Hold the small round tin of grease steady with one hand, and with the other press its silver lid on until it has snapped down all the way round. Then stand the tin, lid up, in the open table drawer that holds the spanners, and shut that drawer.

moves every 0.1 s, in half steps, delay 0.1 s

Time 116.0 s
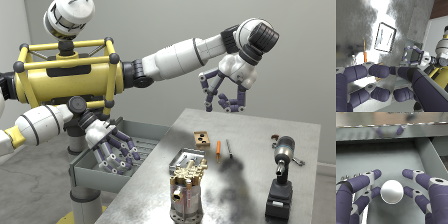C525 R447748658565570472461500408061t529457735i529543735m471547735r471453735e300704610 L536673637444583506417444509000t500500735i529482673m471482673r471518673e575634746

R500502500t500482500i500518500m500491496r500509496
Rm500493496r500507496
R500500500m500496497r500504497
R500494500t500499500m500498499r500502499
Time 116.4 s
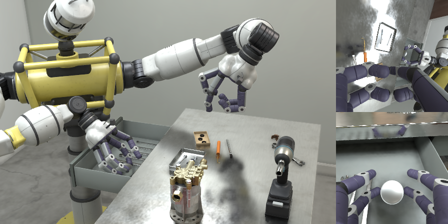C525 R447748658565571472461500408096t529439735i529560735m471548732r471452733e300704610 L536673637444583506417444509000t500500735i529482673m471482673r471518673e575634746

R500484500m500501500r500499500
R497466501501500503500m500503501r500497501
R493446501503500506500m500505501r500495501
R485426499505500512500m500509502r500491502
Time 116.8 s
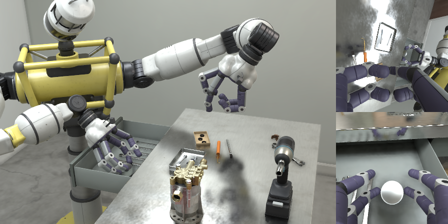C525 R447744658565571473461500408098t529438735i529561735m471550733r471450733e300699609 L536673637444583506417444509000t500500735i529482673m471482673r471518673e575634746

R476416498508498518500t500503500i500497500
R462414500510498524500
R448422504511498526500
R431442506509498525500r500499500
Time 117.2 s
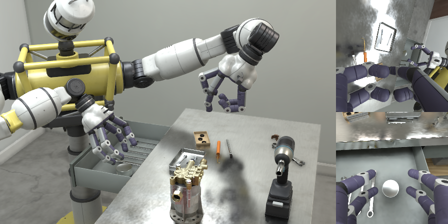C525 R441729658557579477462501407094t529440735i529560735m471558734r471442734e301687608 L536673637444583506417444509000t500500735i529482673m471482673r471518673e575634746

R418466508509498525500
R406488511508500523500
R398500516508500523500
R391508516506498522500
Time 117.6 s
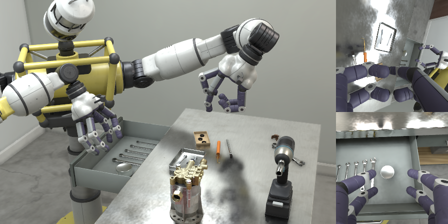C525 R424721660544588483463501407092t529441735i529559735m471558734r471442734e295676608 L536673637444583506418444509000t500500735i529482673m471482673r471518673e575634746

R394508516506498522500
R392510515508498523500
R397508515508500523500
R402516513508500523500
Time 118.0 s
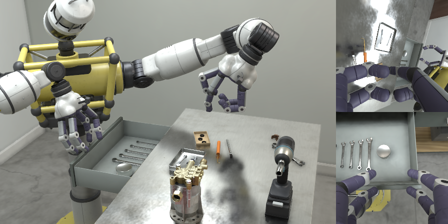C525 R401723664533594488465500406092t529441735i529559735m471558734r471442734e281675607 L536673637444583505418444509000t500500735i529482673m471482673r471518673e575634746

R418526513507500520500
R438544510505500516500
R458556507503500511500
R476562507
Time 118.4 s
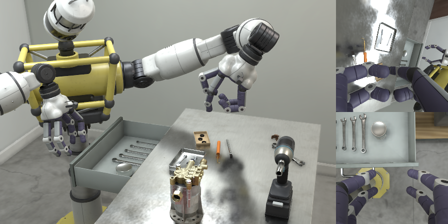C525 R383728666523597492465500406092t529441735i529559735m471558734r471442734e271677608 L536673637444583505418444509000t500500735i529482673m471482673r471518673e575634746

R486558504
R492544502
R495528502501500503500
R497514501
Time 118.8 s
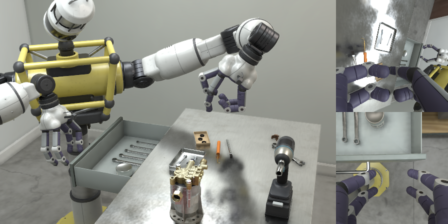C525 R380740667520598493465500406092t529441735i529559735m471558734r471442734e268685608 L536673637444583506417444509000t500500735i529482673m471482673r471518673e575634746

hold
R500500500
hold
hold
R504500500
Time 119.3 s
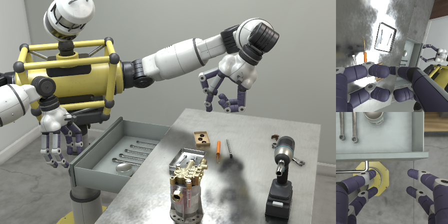C525 R379742667519598493465500406092t529441735i529559735m471558734r471442734e268686608 L536673637444583506417444509000t500500735i529482673m471482673r471518673e575634746

R508500498499500497500
R517502493497500496500
R526502489497500494500
R540502485498500492500
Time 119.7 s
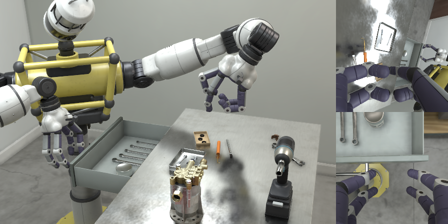C525 R382742667521597492465500406092t529441735i529559735m471558734r471442734e269686608 L536673637444583506417444509000t500500735i529482673m471482673r471518673e575634746

R551502482497500489500
R565504476496500486500
R577506471495500484500
R583506468493500483500
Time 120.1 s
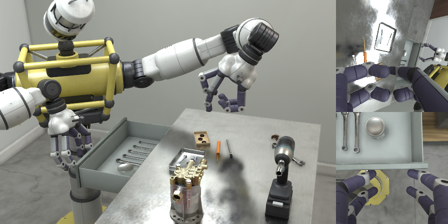C525 R394743662528595490465500406092t529441735i529559735m471558734r471442734e273689608 L536673637445583506417444509000t500500735i529482673m471482673r471518673e575634746

R591506467493500480500
R594504464493500480500
R594504464491500479500
R594504464491500479500
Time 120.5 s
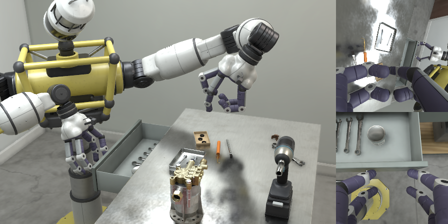C525 R416744654540591485465500406091t529441735i529558735m471558734r471442734e284694608 L536673637445583506417444509000t500500735i529482673m471482673r471518673e575634746

R594506464491500479500
R597504464494500478500i500501499
R596504465494500478500
R593504466492500477500
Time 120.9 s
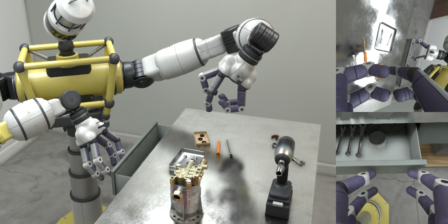C525 R436745646550585482465500406092t529441735i529559734m471558734r471442734e292699608 L536673637445583506417444509000t500500735i529482673m471482673r471518673e575634746

R592506463491500479500
R586504467493500480500i500500501
R580504470494500481500
R564504478495500484500
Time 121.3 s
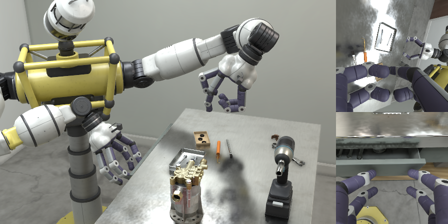C525 R453746640558578478465500406092t529441735i529559734m471558734r471442734e298703609 L536673637445583506417444509000t500500735i529482673m471482673r471518673e575634746

R549502481495500488500
R537500486496500491500
R528500490498500492500
R523502492
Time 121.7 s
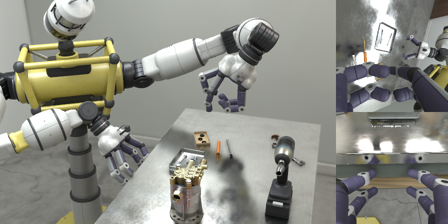C525 R464746636563574476465500406092t529441735i529559735m471558734r471442734e304707611 L536673637445583506417444509000t500500735i529482673m471482673r471518673e575634746

R520502493498500495500
R514500494
R514500494
hold
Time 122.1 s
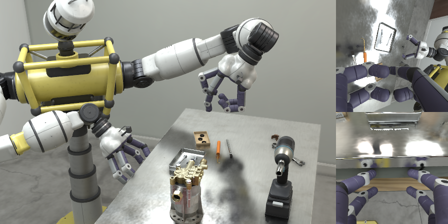C525 R466746635565572476465501406092t529441735i529559734m471558734r471442734e304708611 L536673637445583506417444509000t500500735i529482673m471482673r471518673e575634746

Rt501500500
L501502498
Rt502500500
hold
R506498497
R498498499 L502500501
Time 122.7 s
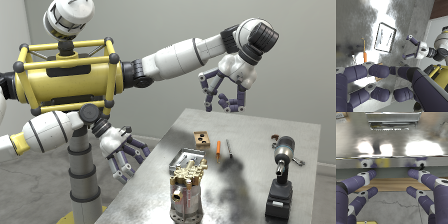C525 R466746636565572476465501406092t529442734i529559734m471558734r471442734e304708611 L536673637445583506417444509000t500500735i529482673m471482673r471518673e575634746

R480500507 L502500501
R459500517
R440496522
R435490524t499500500 L498500499
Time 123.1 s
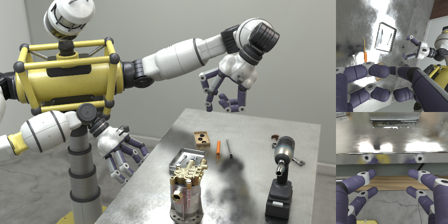C525 R460746638565572476465500406092t530441734i529559735m471558734r471442734e298709610 L536673637444583506418444509000t500500735i529482673m471482673r471518673e575634746

R432482525
R431474527
R446474521
R461482513 L500500500
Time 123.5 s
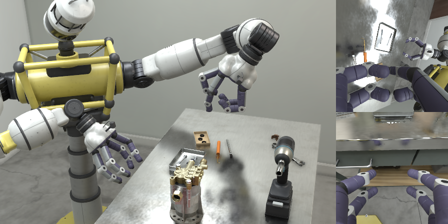C525 R448742642566571476465500406092t530441734i529559735m471558734r471442734e290708610 L536673637444583506418444509000t500500735i529482673m471482673r471518673e575634746

R480492507
hold
hold
R500500500
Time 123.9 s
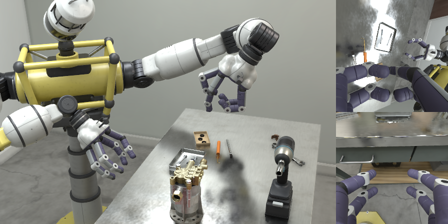C525 R442740644565572476465500406092t529441734i529559735m471558734r471442734e287706609 L536673637444583506417444509000t500500735i529482673m471482673r471518673e575634746

hold
hold
hold
hold
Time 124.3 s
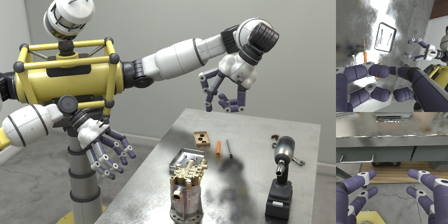C525 R442740644565572476465500406092t529441734i529559735m471558734r471442734e287706609 L536673637444583506417444509000t500500735i529482673m471482673r471518673e575634746

hold
hold
hold
hold
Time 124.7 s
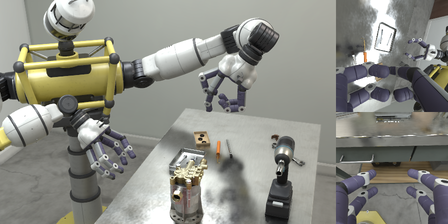C525 R442740644565572476465500406092t529441734i529559735m471558734r471442734e287706609 L536673637444583506417444509000t500500735i529482673m471482673r471518673e575634746

done
